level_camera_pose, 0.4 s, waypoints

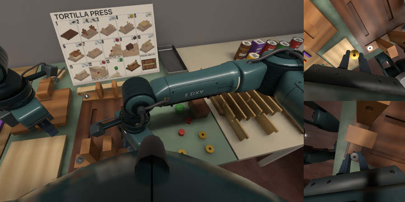R -64 429 169, -17 98 -13, -61 0 79, 23. L -273 353 195, -1 100 0, 77 1 -64, 27. Base. Head 0 51. Camera 504, 0 78 63, 100 0 0
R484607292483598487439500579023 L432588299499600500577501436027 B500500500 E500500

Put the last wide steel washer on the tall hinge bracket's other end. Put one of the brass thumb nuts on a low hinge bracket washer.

R483609291483598487439500579000 L432588299499600500577501436000
